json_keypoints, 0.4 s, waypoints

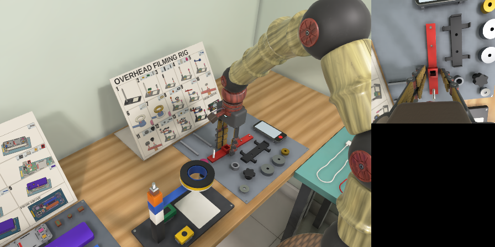R 525 -205 26, 0 0 -100, -100 8 0, 43. Base. Camera 32 440 795, 57 -52 -64, -67 -74 0
{"arm": {"points": [524.5, -205.3, 146.3, 556.5, -207.4, 26.4, 493.4, -202.2, 26.2]}, "base": [0.0, 0.0, 0.000]}

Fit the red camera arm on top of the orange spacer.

{"arm": {"points": [524.5, -204.8, 146.0, 544.1, -205.9, 26.1, 505.9, -202.8, 25.9]}, "base": [0.1, -0.1, 0.000]}
